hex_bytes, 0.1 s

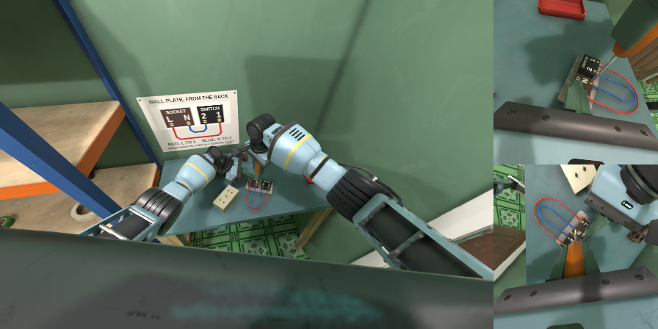R 46 502 444, 1 100 6, -62 -4 79, 23. L 23 600 479, 80 60 -3, -4 0 -100, 0. Base. Head 6 47. Camera 1444, 0 73 68, 100 0 0

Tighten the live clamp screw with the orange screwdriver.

8007FC80080C7F9A60FFF800800800800800800FFF800800800800800
